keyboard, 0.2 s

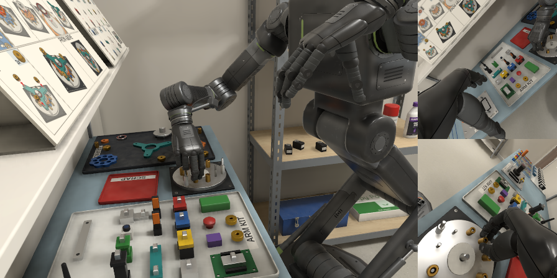R -54 414 766, 0 100 0, 30 0 -95, 9, tips 14 34 125, 24 57 125, 6 59 125, -10 43 56, -22 42 51. L 172 133 488, 1 100 0, 100 -1 -3, 96, tips 15 12 123, 21 -106 124, 4 -106 125, -13 -107 122, -28 -104 102. Base. Camera 1185, -2 38 93, 100 4 0

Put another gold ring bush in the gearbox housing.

R> a1 r21 w1 e1 z6 thumb 0 -4 0 index 0 5 0 middle 0 5 0
